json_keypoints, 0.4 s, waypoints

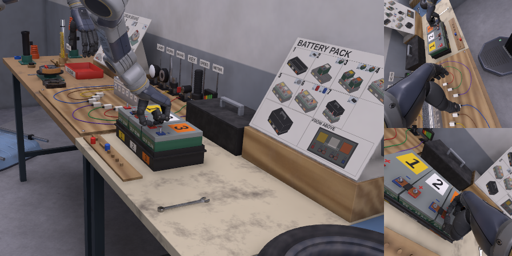R 479 -228 103, 0 0 -100, 100 3 0, 0, tips 18 34 106, 19 55 107, 6 43 73, -10 40 66, -21 39 59. L 420 270 251, -7 25 -97, -25 93 26, 85, tips 15 3 124, 21 -97 125, 4 -97 125, -12 -98 122, -27 -94 107. Base. Camera -91 -1344 534, 50 80 -32, 86 -51 6
{"right": {"points": [478.9, -227.3, 222.5, 468.6, -228.0, 102.6, 488.6, -227.4, 102.5], "thumb": [17.5, 34.2, 105.7], "index": [18.9, 55.1, 107.4], "middle": [6.4, 43.1, 73.5], "ring": [-10.0, 40.1, 65.6], "little": [-21.3, 39.0, 59.0]}, "left": {"points": [428.3, 239.6, 366.9, 407.3, 318.6, 264.6, 433.3, 220.9, 237.4], "thumb": [15.1, 3.0, 124.3], "index": [21.1, -96.5, 125.3], "middle": [3.8, -97.0, 125.3], "ring": [-12.5, -97.6, 121.7], "little": [-27.4, -94.5, 107.2]}, "base": [0.0, 0.0, 0.000]}

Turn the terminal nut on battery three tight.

{"right": {"points": [477.3, -226.7, 219.5, 467.1, -225.0, 99.6, 486.7, -228.9, 99.5], "thumb": [18.2, 38.5, 104.3], "index": [20.0, 50.2, 105.2], "middle": [6.4, 43.2, 70.5], "ring": [-10.0, 41.1, 63.2], "little": [-20.5, 39.0, 57.3]}, "left": {"points": [427.7, 239.5, 367.3, 406.7, 318.6, 265.0, 432.8, 220.3, 237.7], "thumb": [15.2, 3.4, 123.6], "index": [21.2, -96.7, 125.2], "middle": [3.7, -97.0, 125.0], "ring": [-12.4, -97.7, 121.6], "little": [-28.2, -97.4, 105.8]}, "base": [0.0, -0.1, 0.000]}
